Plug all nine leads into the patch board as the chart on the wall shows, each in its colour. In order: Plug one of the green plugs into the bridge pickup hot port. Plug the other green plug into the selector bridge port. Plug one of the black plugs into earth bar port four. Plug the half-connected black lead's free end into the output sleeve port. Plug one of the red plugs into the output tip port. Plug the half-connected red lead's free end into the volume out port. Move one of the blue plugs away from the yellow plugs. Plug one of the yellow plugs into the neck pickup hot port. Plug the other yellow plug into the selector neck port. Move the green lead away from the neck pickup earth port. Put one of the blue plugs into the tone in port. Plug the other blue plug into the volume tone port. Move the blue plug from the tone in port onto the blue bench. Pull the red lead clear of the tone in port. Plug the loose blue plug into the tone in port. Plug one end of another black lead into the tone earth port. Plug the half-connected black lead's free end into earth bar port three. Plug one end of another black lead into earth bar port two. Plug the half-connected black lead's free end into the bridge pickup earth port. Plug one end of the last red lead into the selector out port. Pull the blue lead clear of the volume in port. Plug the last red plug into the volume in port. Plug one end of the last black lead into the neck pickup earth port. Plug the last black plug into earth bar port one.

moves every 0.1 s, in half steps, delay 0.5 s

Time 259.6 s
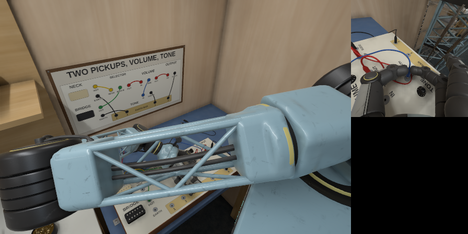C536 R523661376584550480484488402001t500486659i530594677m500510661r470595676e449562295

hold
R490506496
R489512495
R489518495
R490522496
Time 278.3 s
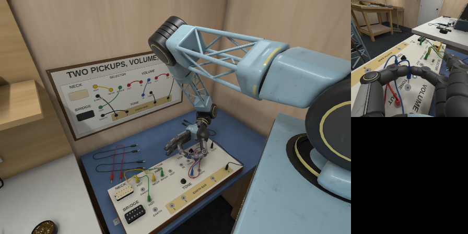C536 R516658390460534415409494541001t500486657i530594677m500511660r470595676e497539403

R498506499
hold
hold
R500504500
hold
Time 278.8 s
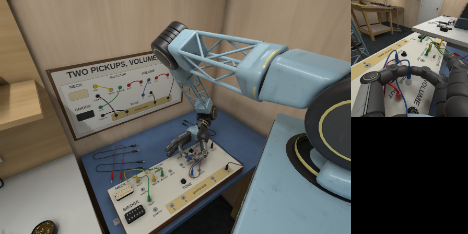C536 R517662391460534415409495541001t500486657i530594677m500511660r470595676e499543405

hold
R501504503
hold
hold
R501502506
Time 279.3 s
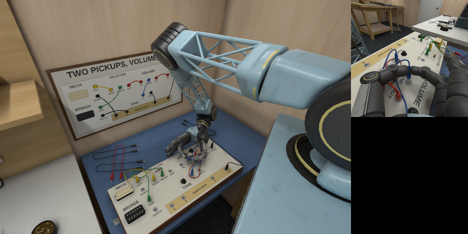C536 R517663391460534415409494541001t500486657i530594677m500511660r470595676e499543404

R503498511
R507498516504500498500
R507498519510500495500
R505498515517500492500t500516490i500501499m500474482
R503498511524502489500
R501502506524502489500t500517490m500472481
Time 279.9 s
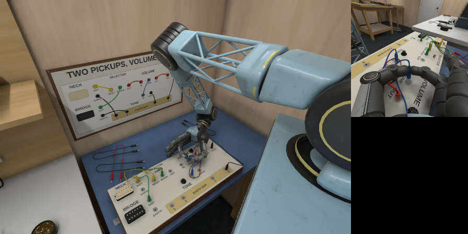C536 R517663392460535415409494541001t500486657i530594677m500511660r470595676e499543405

R501502503520500491500
hold
Rt500518489m500471480
hold
hold
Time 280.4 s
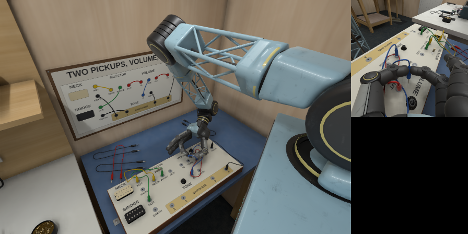C536 R518663396461550422409495542001t500486657i530595676m500511660r470595676e495536402

R498492499
R498486499
R497484493493500503500
R496488483486500508500
R496494481480498509500
